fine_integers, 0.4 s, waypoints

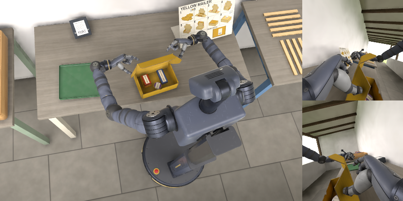R 509 -92 200, -50 76 -42, 56 65 51, 53, tips 15 0 125, 15 93 126, 6 44 74, -10 40 66, -21 39 60. L 512 171 199, -53 -74 -42, -54 67 -51, 53, tips 15 -1 125, 15 -93 126, 6 -43 74, -10 -40 66, -22 -39 59. Base. Camera -162 412 1534, 30 -18 -94, -36 -93 6
50890,-9216,19980,-4203,-21096,-9743,5310,1531,30,12451,1536,9303,12581,630,4376,7429,-1016,4031,6594,-2125,3939,6002,51231,17063,19925,3791,-21148,9556,5263,1541,-64,12503,1480,-9310,12561,622,-4344,7437,-992,-4006,6599,-2161,-3903,5932,0,0,0

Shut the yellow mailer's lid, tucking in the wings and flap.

49944,-5447,19810,-4585,-20199,-9361,5297,1527,117,12450,1531,9298,12583,632,4371,7432,-1021,4039,6566,-2100,3936,6004,50156,13353,19852,4152,-20315,9159,5273,1430,-34,12400,1511,-9253,12550,572,-4350,7472,-1005,-4037,6668,-2126,-3903,5978,18,0,-1
